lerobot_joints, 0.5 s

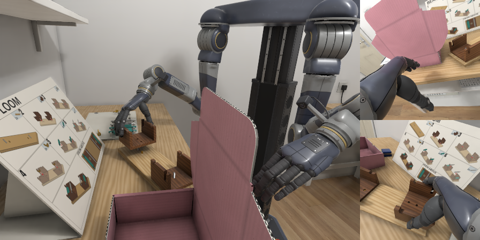R joints 10 7 6 113 26 -80 2, 479 -200 93, 13 40 -91, 99 -12 8, 96, tips 15 -9 123, 22 109 122, 5 104 126, -13 110 119, -28 105 101. L joints 35 7 0 114 45 -88 -31, 442 258 106, 18 -31 -93, -95 20 -25, 96, tips 15 12 123, 21 -106 124, 4 -106 125, -13 -107 122, -28 -104 102. Torso joints 578. Base. Camera 869 392 391, -67 -66 -34, -71 70 3
{"right_j1.pos": 10.4, "right_j2.pos": 7.2, "right_j3.pos": 5.9, "right_j4.pos": 112.9, "right_j5.pos": 25.6, "right_j6.pos": -79.6, "right_j7.pos": 2.5, "right_grip.pos": 100, "right_thumb_x.pos": 15.2, "right_thumb_y.pos": -8.5, "right_thumb_z.pos": 123.3, "right_index_x.pos": 21.5, "right_index_y.pos": 108.9, "right_index_z.pos": 121.7, "right_middle_x.pos": 4.5, "right_middle_y.pos": 103.5, "right_middle_z.pos": 125.9, "right_ring_x.pos": -12.6, "right_ring_y.pos": 109.8, "right_ring_z.pos": 119.4, "right_little_x.pos": -28.5, "right_little_y.pos": 105.3, "right_little_z.pos": 101.1, "left_j1.pos": 34.5, "left_j2.pos": 7.0, "left_j3.pos": -0.5, "left_j4.pos": 113.5, "left_j5.pos": 45.1, "left_j6.pos": -88.3, "left_j7.pos": -30.5, "left_grip.pos": 100, "left_thumb_x.pos": 15.0, "left_thumb_y.pos": 12.0, "left_thumb_z.pos": 123.1, "left_index_x.pos": 21.1, "left_index_y.pos": -105.6, "left_index_z.pos": 124.2, "left_middle_x.pos": 4.0, "left_middle_y.pos": -106.2, "left_middle_z.pos": 125.3, "left_ring_x.pos": -12.6, "left_ring_y.pos": -106.9, "left_ring_z.pos": 121.5, "left_little_x.pos": -28.1, "left_little_y.pos": -104.4, "left_little_z.pos": 102.2, "t1.pos": 578.0, "forward.pos": 0.0, "left.pos": 0.0, "turn_left.pos": 0.0}

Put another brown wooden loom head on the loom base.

{"right_j1.pos": 10.1, "right_j2.pos": 6.2, "right_j3.pos": 5.7, "right_j4.pos": 112.9, "right_j5.pos": 25.4, "right_j6.pos": -78.0, "right_j7.pos": 2.7, "right_grip.pos": 88, "right_thumb_x.pos": 9.6, "right_thumb_y.pos": 4.9, "right_thumb_z.pos": 124.3, "right_index_x.pos": 21.4, "right_index_y.pos": 90.4, "right_index_z.pos": 126.4, "right_middle_x.pos": 6.0, "right_middle_y.pos": 86.7, "right_middle_z.pos": 126.7, "right_ring_x.pos": -12.1, "right_ring_y.pos": 103.9, "right_ring_z.pos": 121.3, "right_little_x.pos": -28.2, "right_little_y.pos": 105.2, "right_little_z.pos": 101.1, "left_j1.pos": 34.5, "left_j2.pos": 7.0, "left_j3.pos": -0.5, "left_j4.pos": 113.5, "left_j5.pos": 45.1, "left_j6.pos": -88.3, "left_j7.pos": -30.5, "left_grip.pos": 100, "left_thumb_x.pos": 15.0, "left_thumb_y.pos": 11.9, "left_thumb_z.pos": 123.1, "left_index_x.pos": 21.1, "left_index_y.pos": -105.6, "left_index_z.pos": 124.2, "left_middle_x.pos": 4.0, "left_middle_y.pos": -106.2, "left_middle_z.pos": 125.3, "left_ring_x.pos": -12.6, "left_ring_y.pos": -106.9, "left_ring_z.pos": 121.5, "left_little_x.pos": -28.2, "left_little_y.pos": -104.4, "left_little_z.pos": 102.2, "t1.pos": 578.1, "forward.pos": 0.0, "left.pos": 0.0, "turn_left.pos": 0.0}
